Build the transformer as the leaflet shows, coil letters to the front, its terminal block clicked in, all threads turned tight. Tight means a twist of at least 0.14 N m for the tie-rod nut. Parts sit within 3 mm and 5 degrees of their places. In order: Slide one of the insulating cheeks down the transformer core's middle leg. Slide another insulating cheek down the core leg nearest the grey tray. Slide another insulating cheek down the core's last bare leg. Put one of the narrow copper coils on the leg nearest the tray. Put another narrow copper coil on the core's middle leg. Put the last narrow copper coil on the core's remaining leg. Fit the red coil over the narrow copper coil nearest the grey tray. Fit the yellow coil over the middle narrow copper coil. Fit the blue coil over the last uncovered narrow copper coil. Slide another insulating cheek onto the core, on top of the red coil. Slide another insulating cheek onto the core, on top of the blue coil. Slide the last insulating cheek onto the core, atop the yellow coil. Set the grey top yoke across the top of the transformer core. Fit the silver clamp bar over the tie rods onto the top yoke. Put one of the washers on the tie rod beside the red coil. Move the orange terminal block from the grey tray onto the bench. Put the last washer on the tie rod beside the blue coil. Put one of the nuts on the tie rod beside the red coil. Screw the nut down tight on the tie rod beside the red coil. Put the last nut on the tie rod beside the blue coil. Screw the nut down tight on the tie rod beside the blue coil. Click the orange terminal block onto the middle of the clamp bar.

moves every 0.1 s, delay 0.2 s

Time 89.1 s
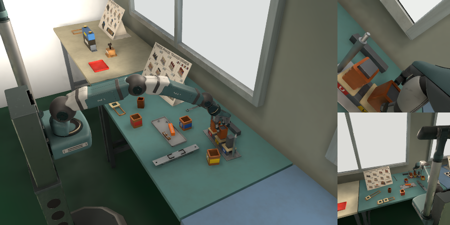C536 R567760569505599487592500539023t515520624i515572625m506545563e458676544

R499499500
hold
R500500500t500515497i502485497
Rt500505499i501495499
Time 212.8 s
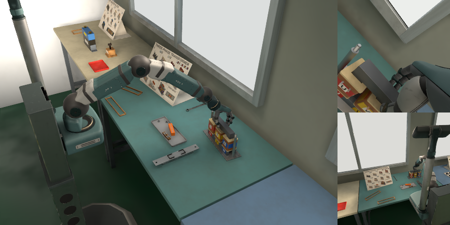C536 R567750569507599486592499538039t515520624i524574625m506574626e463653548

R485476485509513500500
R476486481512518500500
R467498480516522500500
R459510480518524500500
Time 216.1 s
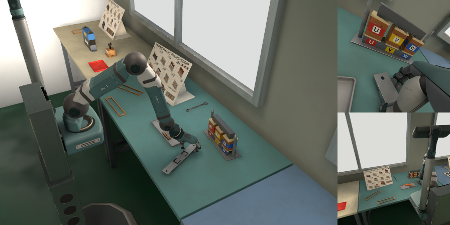C536 R522779552501600510600499497048t517517625i523583626m506577624e460646541

R499500505488482498500t497500500
R499500504488482498500i501498500
R499501504487482497500t497501500
R499501504487482495500i500499500m500501500
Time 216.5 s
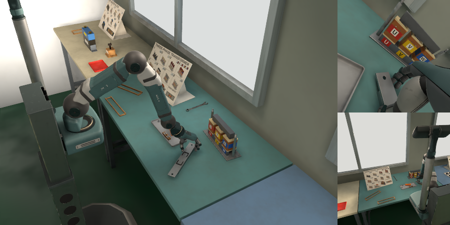C536 R522779552502600494598499520053t517513625i524582626m506581625e459645542

R498501504488482494500
R497501504488482494500
R497501504488483493500t498502499
R498501503488484492500
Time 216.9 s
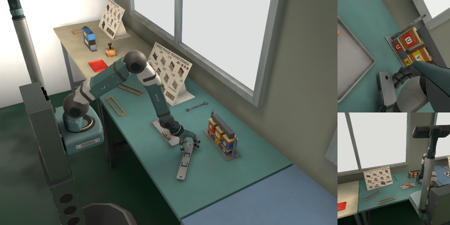C536 R522779552513596477589499546056t517511625i523583626m506581625e459646543

R497501503488485491500
R497502503489487491500t497503500
R498501502494492495500
R500500501498497498500
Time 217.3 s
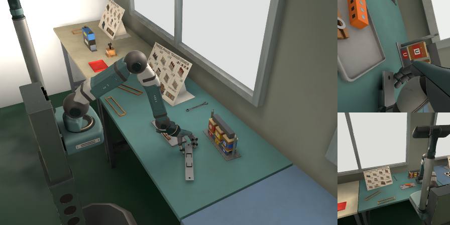C536 R521779553533587464574499567057t517510624i523583626m506582625e460648546

R500500501t498503500
hold
R501500500501501501500t499502500
R502499491506509506500t500501500i500499500
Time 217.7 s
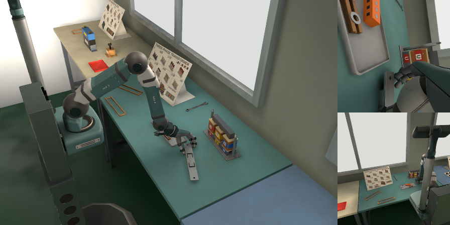C536 R521779553538585463571499571057t516510625i523583626m506582625e460648546

R504497482512518510500t500499500i500501500m500501500
R505497475515524511500
R505497472516527510500i500501500m500502500
R505496471517528508500t499500500
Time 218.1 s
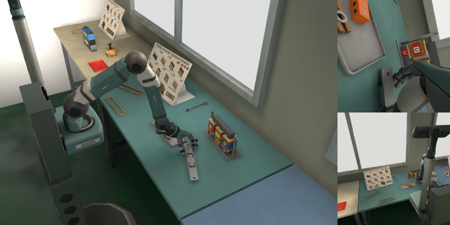C536 R522779548523592468583499556057t516510625i523583626m506582625e460646541

R504497470516527506500t499500500
R503498474513523503500
R501498479510518501500
R500499488505510501500
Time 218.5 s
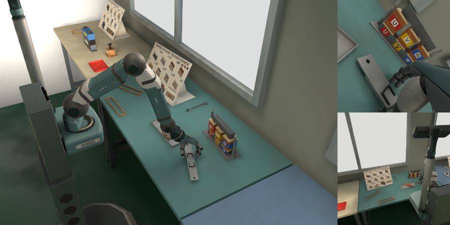C536 R523778537503599486598500519059t516510625i523584626m506584625e459645534

R500500495
R501500499500500500500
hold
R500500499
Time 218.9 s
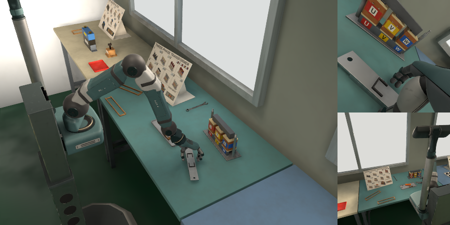C536 R523778533500600493600500506059t515510625i523584626m506584625e459644532

Rt500506500i500497500m500497500
Rt500503500i500498500m500498500
Rt500508500i500496500m500496500
Rt500499500i500499500m500499500
R499503499499499500500
